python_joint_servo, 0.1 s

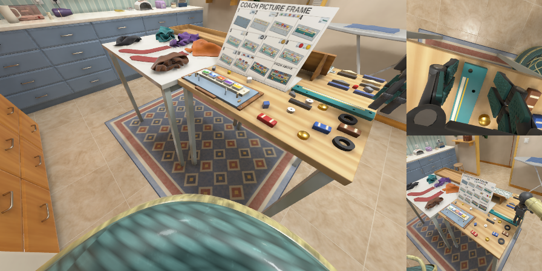R joints 143 53 49 100 -61 -91 -30, 688 -373 881, 0 0 -100, -91 42 0, 63. Torso joints 287. Base. Camera 110 29 1136, 62 25 -74, 38 -92 0
arm.servo_j([2.492, 0.932, 0.853, 1.740, -1.063, -1.587, -0.524])
arm.gripper.move(0.063)
torso.move(0.287)
base.move(0.000, 0.000, 0.000)

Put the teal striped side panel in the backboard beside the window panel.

arm.servo_j([2.493, 0.962, 0.831, 1.767, -1.087, -1.569, -0.526])
